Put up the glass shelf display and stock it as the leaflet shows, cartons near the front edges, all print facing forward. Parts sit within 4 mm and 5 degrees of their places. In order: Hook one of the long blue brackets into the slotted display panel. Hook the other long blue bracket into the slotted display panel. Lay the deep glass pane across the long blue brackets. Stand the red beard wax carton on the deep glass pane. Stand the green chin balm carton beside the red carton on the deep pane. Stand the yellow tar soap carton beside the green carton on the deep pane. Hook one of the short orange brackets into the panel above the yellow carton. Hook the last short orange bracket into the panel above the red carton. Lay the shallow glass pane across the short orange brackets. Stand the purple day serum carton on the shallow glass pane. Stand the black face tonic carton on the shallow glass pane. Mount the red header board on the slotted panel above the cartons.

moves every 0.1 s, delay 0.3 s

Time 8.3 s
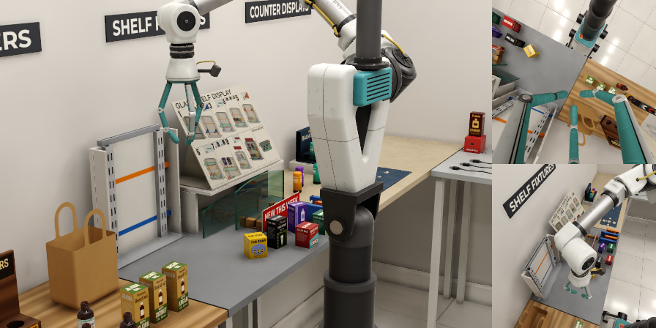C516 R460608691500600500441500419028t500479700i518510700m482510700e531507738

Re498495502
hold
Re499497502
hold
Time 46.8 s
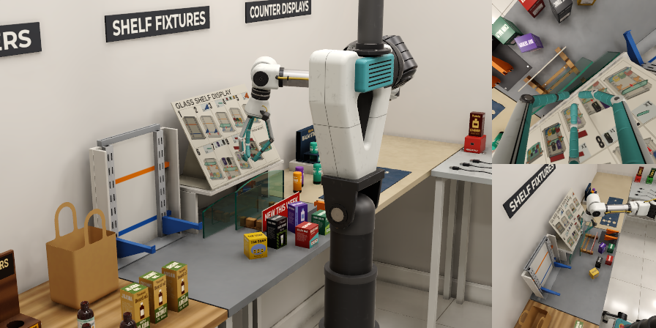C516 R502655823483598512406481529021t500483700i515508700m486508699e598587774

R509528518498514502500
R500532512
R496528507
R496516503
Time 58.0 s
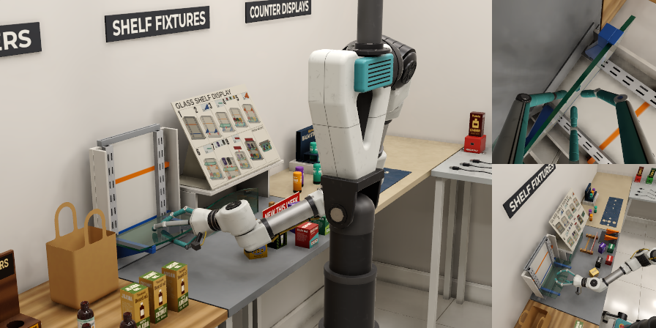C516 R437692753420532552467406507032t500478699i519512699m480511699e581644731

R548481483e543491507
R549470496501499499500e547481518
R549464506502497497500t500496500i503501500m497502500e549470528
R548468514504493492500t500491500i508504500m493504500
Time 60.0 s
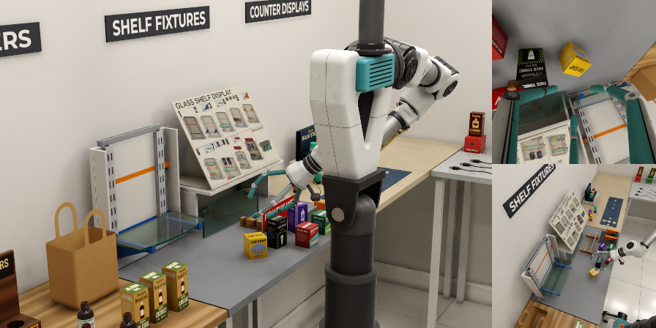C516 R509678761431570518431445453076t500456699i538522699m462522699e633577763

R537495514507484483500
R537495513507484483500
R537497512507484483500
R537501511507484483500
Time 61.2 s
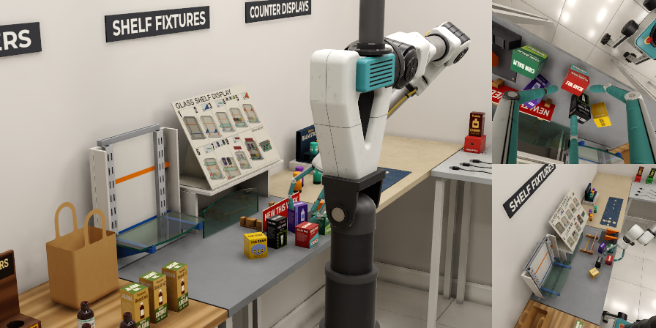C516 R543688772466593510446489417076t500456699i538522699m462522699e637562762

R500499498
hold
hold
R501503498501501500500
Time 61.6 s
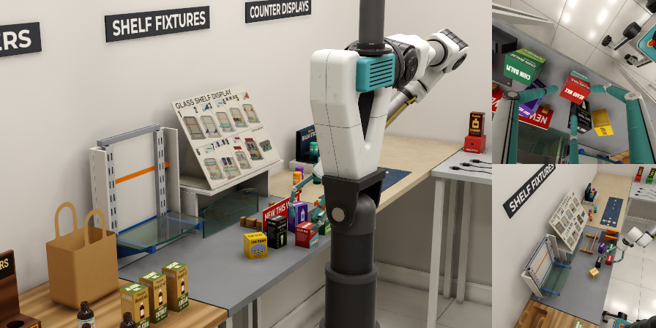C516 R543691773466593510447489416076t500456699i538522699m462522699e637564762

R501509497501502499500
R501516497
R500519497500501500500
R501518498
R501515498
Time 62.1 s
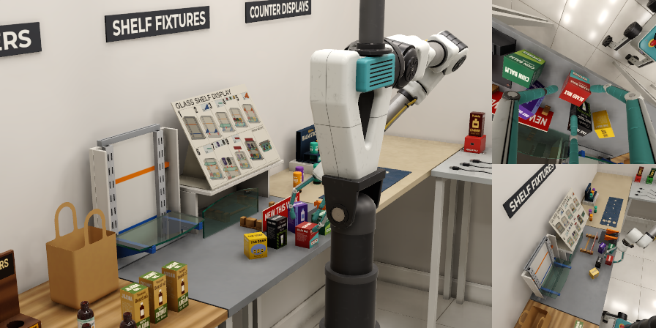C516 R543694772466594511445490417076t500456699i538522699m462522699e636566762

R500509499
R500504499
hold
hold
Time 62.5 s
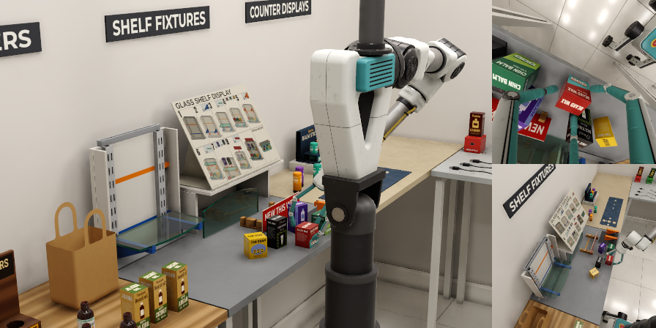C516 R543699772466593511445490417076t500456699i538522699m462522699e636571763

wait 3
R500499499
hold
hold
R500499499t500505500i496497500m504498500
hold
Rt500505500i496498500m504498500
Rt500505500i496498500m504498500
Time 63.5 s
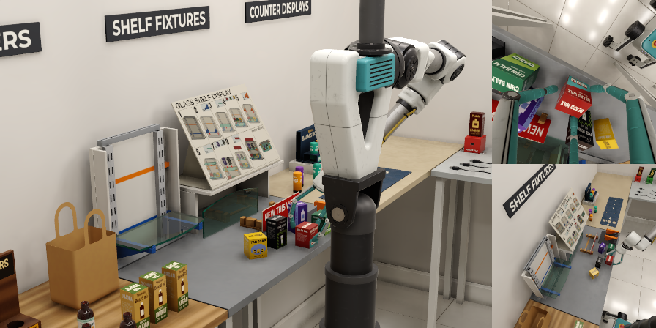C516 R543700772466593511445490417075t500457699i538522699m462522699e636571763

Rt500505500i496498500m504498500
Rt500505500i496498500m504498500
Rt500505500i496498500m500500501
Rt500505500i500501500m499500500
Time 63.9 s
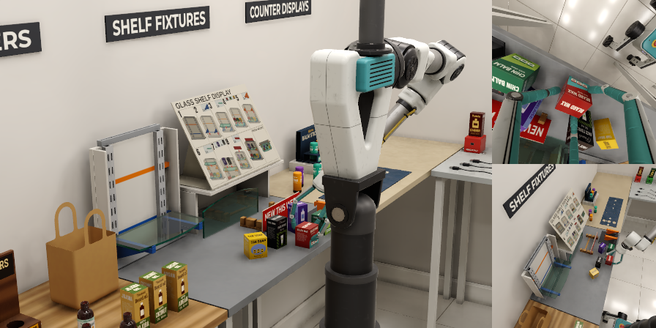C516 R543700772466593511445490417062t500464699i533519699m467519699e636571763

Rt500503499i496498499m505497499
Rt500505498i491494498m513493497
Rt500505498i488493497m514493497
Ri489495498m512495498
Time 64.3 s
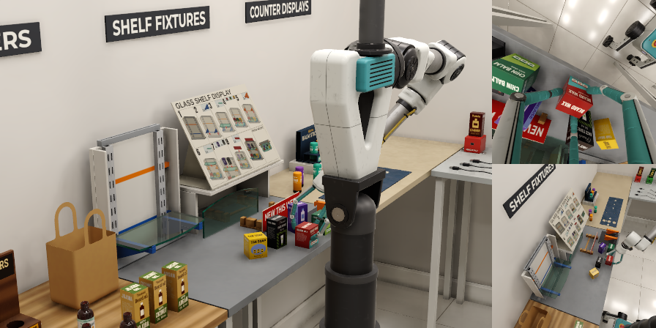C516 R543700772466593511445490417058t500469699i531518699m467519699e636571763

Ri489496498m510496498
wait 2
R500490499m511496498
R500480499
R498463498
R495450496i489498498
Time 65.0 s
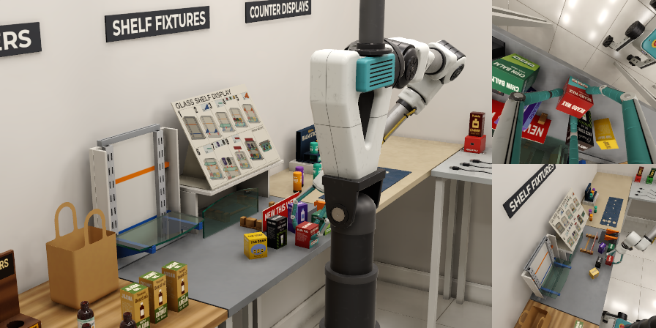C516 R543700772466593511445490417055t500469698i530517699m469517699e636571763

R485443491
R475444486
R461453479i488497498
R451465475
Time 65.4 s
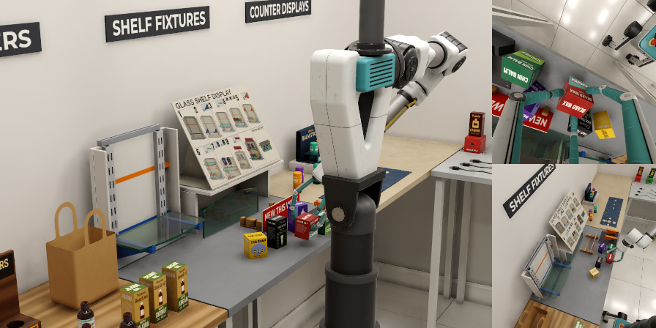C516 R542688772466593511445490417054t500469698i530517699m469518699e637561762

R443476471t500504500
R440483470500500499500e470564511
R438486469i488498498e460568510
R438487469m512496498e452566508
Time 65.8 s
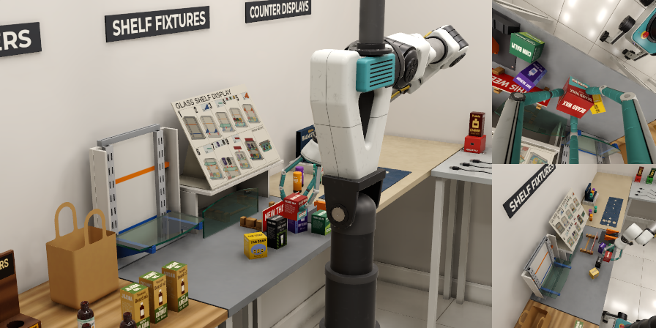C516 R530674766466593511445490417054t500469698i530517699m469518699e634568764

R438487469
R438488469
R438487469
R438488469
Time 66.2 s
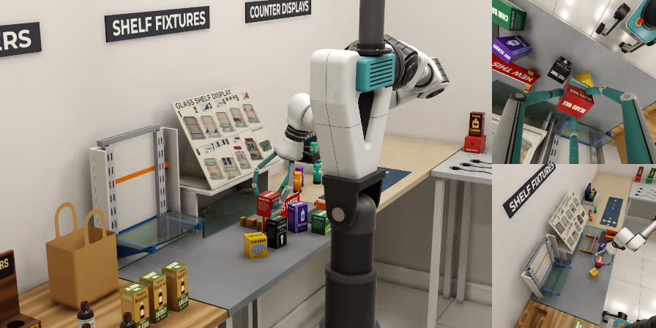C516 R509670756467594511445490417054t500470699i530517699m469518699e619592767

R439488469
R439488469
R439488470m512496498
R437490471
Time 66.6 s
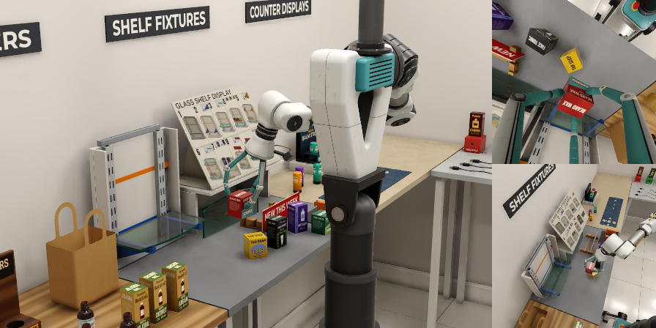C516 R489666746467594511445490417054t500470699i530517699m469518699e595608765

R436495475t500503499
R435500481
R434506488
R434511494
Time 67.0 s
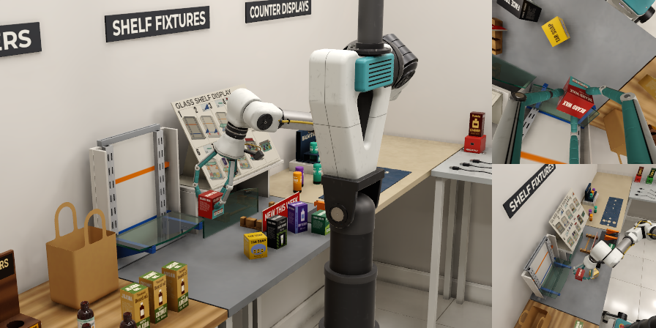C516 R468663737467594511445490417054t500470699i530517699m469518699e571616761

R435516499
R439519503
R447521505
R459523505
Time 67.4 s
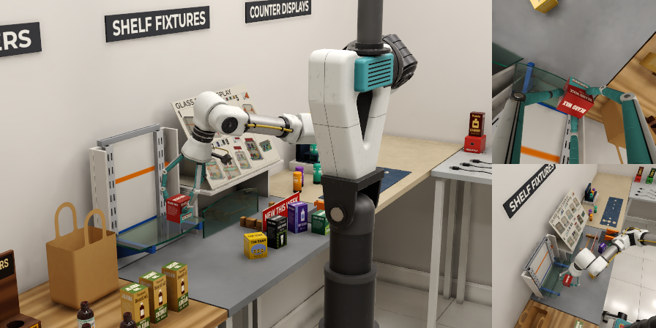C516 R446666733468594511445490417054t500470699i530517699m469518699e551617754

R472522505i488497498
R483520505t500502500m513497498
R492513503
R497506501
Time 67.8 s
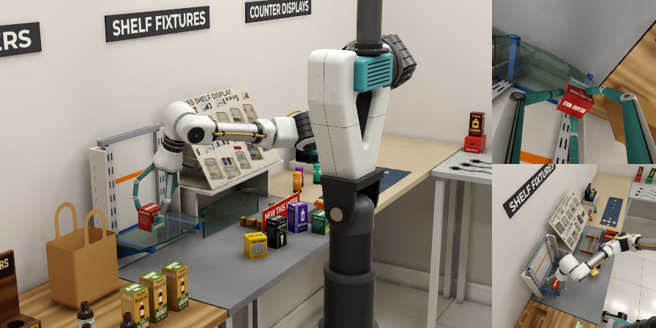C516 R428673735468594511445491417054t500470699i530517699m469518699e539617748

Rm512496498
R500499499500499500500
Ri487498498
hold
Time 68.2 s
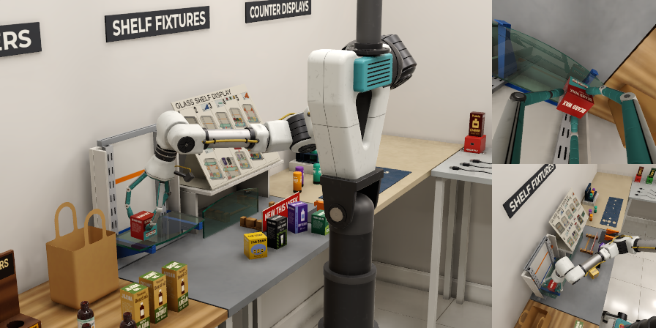C516 R425678736467594511445490417055t500469699i530517699m469519699e538617746

hold
R501500498499500499500
R502502499498499498500
R502503499498498497500
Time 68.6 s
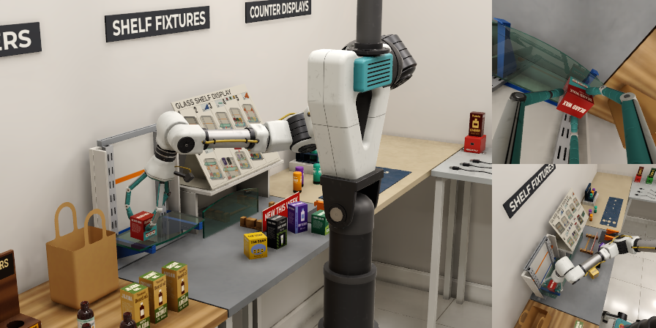C516 R425678736467594510446490417055t500469699i530518699m469518699e538617747

R502503499498498497500
R501502499498499498500
R501502498m513497498
R501501499
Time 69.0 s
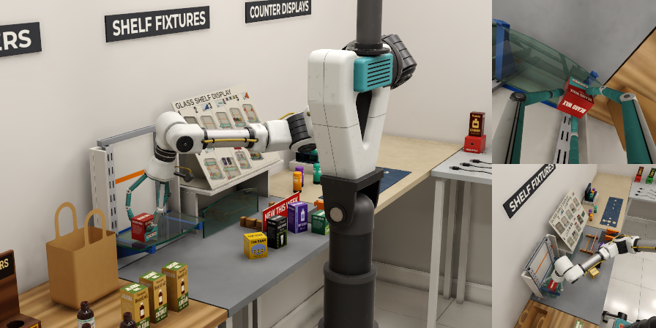C516 R426679736470595508447490416055t500469699i530518699m469518699e538617747

hold
hold
R500499499
hold
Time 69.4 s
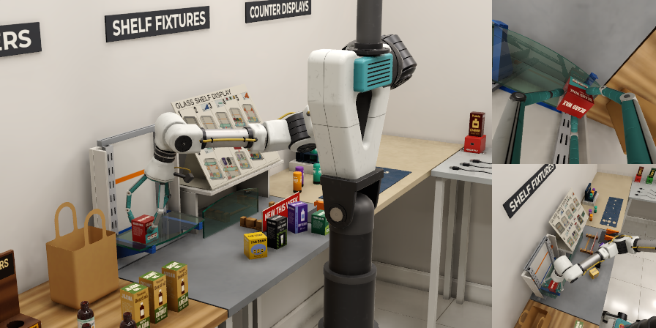C516 R426680736471595506447489416055t500469699i530518699m469519699e538617746

hold
Rt500501500i494499499m506498499
Rt500499500i500500501m500500501
Ri501501500m499501500
Rt500498500i501501500m499501500
Rt500497500i501501499m499501499
Rt500497500i502501500m498501500
